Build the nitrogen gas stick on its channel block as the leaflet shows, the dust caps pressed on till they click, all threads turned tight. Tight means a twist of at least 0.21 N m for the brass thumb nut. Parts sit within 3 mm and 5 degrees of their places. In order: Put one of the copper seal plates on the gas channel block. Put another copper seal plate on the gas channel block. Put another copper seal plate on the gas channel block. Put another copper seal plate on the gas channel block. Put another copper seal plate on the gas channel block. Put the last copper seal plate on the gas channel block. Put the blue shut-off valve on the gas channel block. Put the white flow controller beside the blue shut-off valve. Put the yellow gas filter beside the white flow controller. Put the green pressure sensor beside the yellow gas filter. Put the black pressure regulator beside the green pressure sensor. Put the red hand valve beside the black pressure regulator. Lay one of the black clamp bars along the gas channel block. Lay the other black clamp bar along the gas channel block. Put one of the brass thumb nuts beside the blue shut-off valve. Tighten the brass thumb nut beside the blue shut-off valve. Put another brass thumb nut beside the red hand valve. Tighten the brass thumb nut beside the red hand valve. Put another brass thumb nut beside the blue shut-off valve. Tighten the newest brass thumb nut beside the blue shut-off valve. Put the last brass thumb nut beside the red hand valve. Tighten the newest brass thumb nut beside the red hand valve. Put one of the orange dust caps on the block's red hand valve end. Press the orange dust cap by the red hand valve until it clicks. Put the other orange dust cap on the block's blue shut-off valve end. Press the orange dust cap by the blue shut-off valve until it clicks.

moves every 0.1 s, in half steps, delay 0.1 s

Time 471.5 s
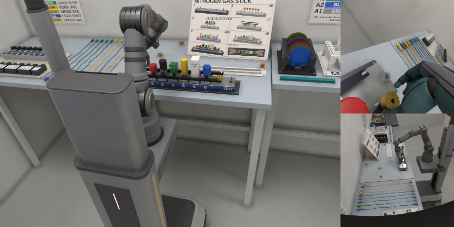C539 R448653532500600500401500512028t511511605i513566606m505536562e460577462

R452498504t503502500
R453498527t501504500
R471498543t499505500
R498500557t496506500
R530502549t493503499
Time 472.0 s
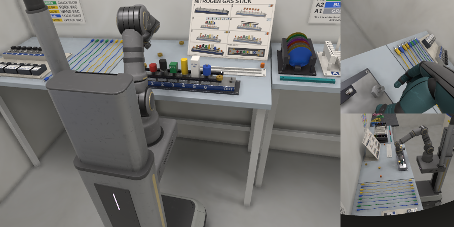C539 R439652534501600500401501512025t519514605i513566606m505536562e458576462

R553502525t492500499
R557502494t494497500
R550500468t496494500
R528500454t499493501
R502500451t502493501
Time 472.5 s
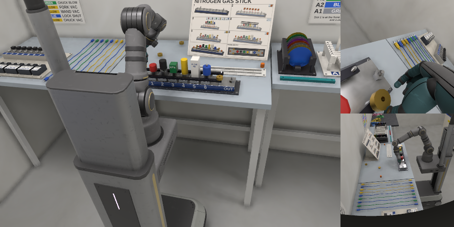C539 R448653536500600500401500511024t507515603i513566606m505536562e460577464

R476500460t505495501
R457500478t507499501
R451500501499500502500t507502501
R452500526t505506500
R471500543t502509500
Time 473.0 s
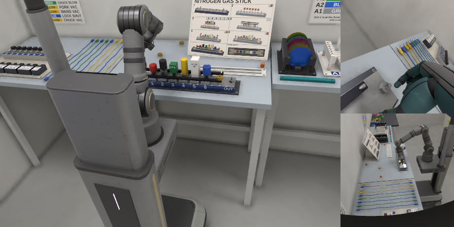C539 R441653531500600500401500512034t517505605i513566606m505536562e459576460

R498500557t497511500
R529502550t494508500
R552502527t492503500
R557502494t492498500
R550502468t494494500
